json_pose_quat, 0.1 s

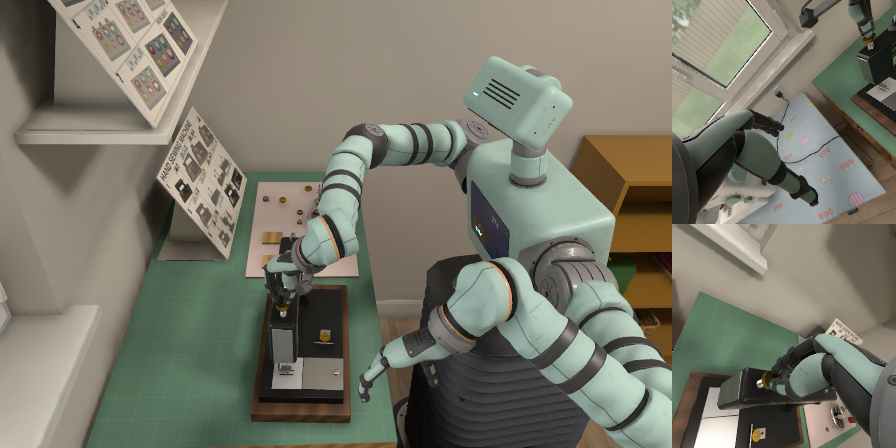R 551 92 273, 0 0 -100, 72 -70 0, 6, tips 12 30 104, 20 48 106, 6 49 106. L 413 363 343, 0 0 -100, -100 0 0, 81, tips 13 10 103, 18 -89 104, 3 -90 105. Base. Camera 604 810 966, -16 -79 -59, -98 18 3
{"right": {"position": [0.551, 0.092, 0.273], "rotation": [0.000, -0.921, -0.389, 0.002], "gripper": 0.006, "thumb": [0.012, 0.030, 0.104], "index": [0.020, 0.048, 0.106], "middle": [0.006, 0.049, 0.106]}, "left": {"position": [0.413, 0.363, 0.343], "rotation": [0.002, 0.708, -0.707, -0.001], "gripper": 0.081, "thumb": [0.013, 0.010, 0.103], "index": [0.018, -0.089, 0.104], "middle": [0.003, -0.090, 0.105]}, "base": [0.000, 0.000, 0.000]}

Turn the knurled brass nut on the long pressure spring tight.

{"right": {"position": [0.551, 0.092, 0.272], "rotation": [0.000, -0.904, -0.426, 0.003], "gripper": 0.010, "thumb": [0.012, 0.026, 0.104], "index": [0.020, 0.052, 0.106], "middle": [0.006, 0.052, 0.105]}}
